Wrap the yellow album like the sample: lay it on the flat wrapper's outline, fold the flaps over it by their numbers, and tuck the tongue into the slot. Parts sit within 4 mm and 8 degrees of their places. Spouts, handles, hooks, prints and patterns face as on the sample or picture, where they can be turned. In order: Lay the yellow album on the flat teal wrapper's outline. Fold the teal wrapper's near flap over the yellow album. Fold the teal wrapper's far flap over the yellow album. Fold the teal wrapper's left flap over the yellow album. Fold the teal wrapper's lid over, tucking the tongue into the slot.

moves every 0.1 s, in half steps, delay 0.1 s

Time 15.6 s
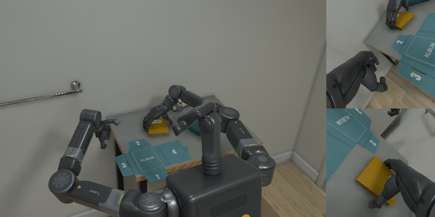C533 R500763611503599510404506473096t515477617i521615618m504617619r487618615l472615595e578717564 L441748556508599490489491401027t516482607i516424607m506456575r490460566l479461559e420722464

Ri499500500
hold
Rt495500501i501505497
Rt496506504i502503498
Rt496512506i503506497
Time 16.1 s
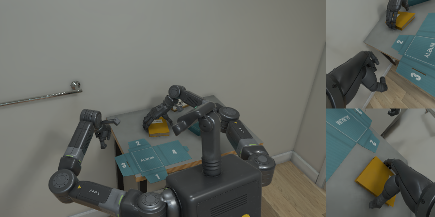C533 R500763612504599510404506473096t512478618i522618617m504617619r487618615l472615595e578717564 L441748556508599490489491401027t516482607i516424607m506456575r490460566l479461559e420722464

Rt494509503i502508495
Rt496514504i502508496
Rt498520505i501508495
Rt500518505i501507496
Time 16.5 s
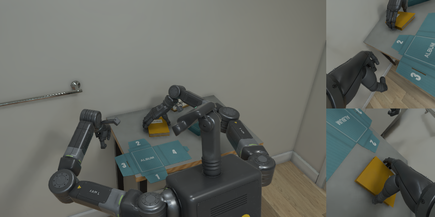C533 R500763612504599510404506473096t507490622i524626612m504617619r487618615l472615595e578717564 L441748556508599490489491401027t516482607i516424607m506456575r490460566l479461559e420722464

Rt499518504i501506496
Rt497519502i501505496
Rt497519502i500504497
Rt498519502m500497501
